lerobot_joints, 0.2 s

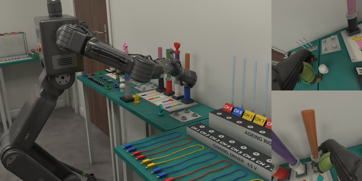R joints 61 41 -78 87 34 -36 101, 629 -130 863, 24 62 -75, 93 -37 -1, 22, tips 14 21 124, 15 72 125, 7 44 66, -10 41 59, -22 40 53. L joints 79 57 -111 128 30 -85 117, 405 259 826, 0 0 -100, -84 -54 0, 33, tips 15 -14 124, 15 -80 125, 6 -43 74, -10 -40 66, -22 -39 59. Torso joints 413. Base. Camera -184 -1518 1352, 34 89 -31, 93 -37 -6
{"right_j1.pos": 61.2, "right_j2.pos": 41.2, "right_j3.pos": -78.3, "right_j4.pos": 86.7, "right_j5.pos": 34.3, "right_j6.pos": -36.0, "right_j7.pos": 100.9, "right_grip.pos": 23, "right_thumb_x.pos": 14.3, "right_thumb_y.pos": 21.0, "right_thumb_z.pos": 124.1, "right_index_x.pos": 15.2, "right_index_y.pos": 72.4, "right_index_z.pos": 125.3, "right_middle_x.pos": 6.6, "right_middle_y.pos": 43.5, "right_middle_z.pos": 66.5, "right_ring_x.pos": -10.0, "right_ring_y.pos": 41.3, "right_ring_z.pos": 58.7, "right_little_x.pos": -21.9, "right_little_y.pos": 40.1, "right_little_z.pos": 53.2, "left_j1.pos": 79.0, "left_j2.pos": 57.1, "left_j3.pos": -111.2, "left_j4.pos": 127.7, "left_j5.pos": 30.4, "left_j6.pos": -85.0, "left_j7.pos": 116.5, "left_grip.pos": 35, "left_thumb_x.pos": 14.7, "left_thumb_y.pos": -13.6, "left_thumb_z.pos": 124.1, "left_index_x.pos": 15.3, "left_index_y.pos": -80.0, "left_index_z.pos": 125.4, "left_middle_x.pos": 6.4, "left_middle_y.pos": -43.4, "left_middle_z.pos": 73.7, "left_ring_x.pos": -10.1, "left_ring_y.pos": -40.3, "left_ring_z.pos": 66.2, "left_little_x.pos": -21.8, "left_little_y.pos": -39.1, "left_little_z.pos": 59.3, "t1.pos": 412.8, "forward.pos": 0.0, "left.pos": 0.0, "turn_left.pos": 0.0}

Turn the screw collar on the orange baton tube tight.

{"right_j1.pos": 63.3, "right_j2.pos": 42.0, "right_j3.pos": -80.6, "right_j4.pos": 85.0, "right_j5.pos": 40.9, "right_j6.pos": -31.4, "right_j7.pos": 94.1, "right_grip.pos": 20, "right_thumb_x.pos": 15.3, "right_thumb_y.pos": 22.0, "right_thumb_z.pos": 124.1, "right_index_x.pos": 15.2, "right_index_y.pos": 70.4, "right_index_z.pos": 125.3, "right_middle_x.pos": 6.5, "right_middle_y.pos": 43.9, "right_middle_z.pos": 74.5, "right_ring_x.pos": -10.1, "right_ring_y.pos": 40.2, "right_ring_z.pos": 66.6, "right_little_x.pos": -21.1, "right_little_y.pos": 38.9, "right_little_z.pos": 59.5, "left_j1.pos": 79.0, "left_j2.pos": 57.1, "left_j3.pos": -111.2, "left_j4.pos": 127.7, "left_j5.pos": 30.4, "left_j6.pos": -85.1, "left_j7.pos": 116.5, "left_grip.pos": 34, "left_thumb_x.pos": 14.9, "left_thumb_y.pos": -13.4, "left_thumb_z.pos": 124.1, "left_index_x.pos": 15.4, "left_index_y.pos": -80.0, "left_index_z.pos": 125.3, "left_middle_x.pos": 6.4, "left_middle_y.pos": -43.4, "left_middle_z.pos": 73.8, "left_ring_x.pos": -10.1, "left_ring_y.pos": -40.1, "left_ring_z.pos": 65.7, "left_little_x.pos": -21.5, "left_little_y.pos": -39.0, "left_little_z.pos": 59.4, "t1.pos": 412.8, "forward.pos": 0.0, "left.pos": 0.0, "turn_left.pos": 0.0}
